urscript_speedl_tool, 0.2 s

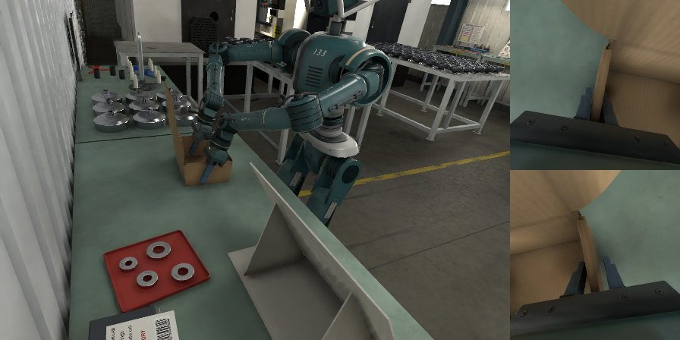R -203 573 1149, -39 91 -15, -36 0 93, 32. L -127 576 942, -38 90 -22, -34 8 94, 14. Base. Camera 1454, 4 49 87, 100 -9 0

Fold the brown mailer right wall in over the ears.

speedl(in_tool([0.011, -0.017, -0.030, 0.02, -0.03, 0.01]), a=5) # right
rq_move(140) # right
speedl(in_tool([0.000, 0.000, 0.000, 0.00, 0.00, 0.00]), a=5) # left
rq_move(229) # left
set_base([0.000, 0.000, 0.00])
